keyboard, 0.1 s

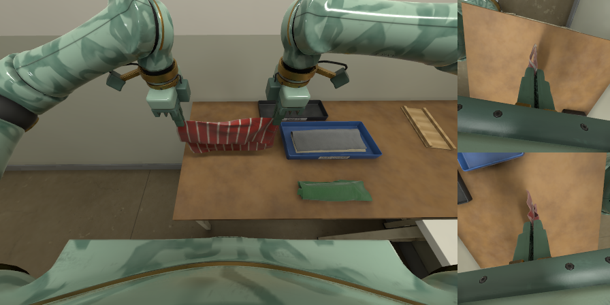R 129 302 294, 1 100 4, 1 4 -100, 3. L -132 303 290, -1 100 4, -1 -4 100, 2. Base. Head 0 58. Camera 547, 0 85 53, 100 0 0

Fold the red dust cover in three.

R> a1 f5 s16 k2 L> d1 f5 s16 k1
